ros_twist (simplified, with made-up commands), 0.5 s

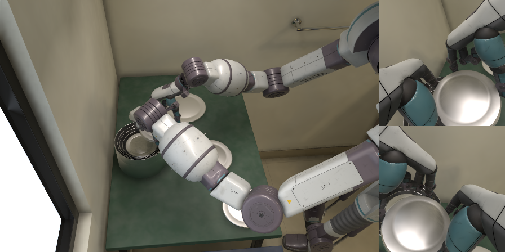R 781 -111 163, 3 15 -99, 98 -22 0, 74, tips 20 -8 153, 19 119 155, 9 56 79. L 824 -22 165, -10 -12 -99, -75 66 0, 73, tips 19 4 153, 20 -123 154, 9 -56 78. Base. Camera 574 851 1141, 7 -69 -72, -99 -11 0

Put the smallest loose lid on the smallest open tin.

right_twist: {linear: {x: 0.125, y: 0.057, z: -0.001}, angular: {x: 0.00, y: -0.01, z: 0.63}}
right_gripper: {position: 0.060}
right_thumb: {thumb_x: 0.000, thumb_y: 0.000, thumb_z: 0.000}
right_index: {index_x: 0.000, index_y: 0.000, index_z: 0.000}
right_middle: {middle_x: 0.000, middle_y: 0.000, middle_z: 0.000}
left_twist: {linear: {x: 0.063, y: 0.074, z: -0.002}, angular: {x: 0.01, y: 0.00, z: 0.64}}
left_gripper: {position: 0.058}
left_thumb: {thumb_x: 0.000, thumb_y: 0.000, thumb_z: 0.000}
left_index: {index_x: 0.000, index_y: 0.000, index_z: 0.000}
left_middle: {middle_x: 0.000, middle_y: 0.000, middle_z: 0.000}
cmd_vel: {linear: {x: 0.000, y: 0.000}, angular: {z: 0.000}}
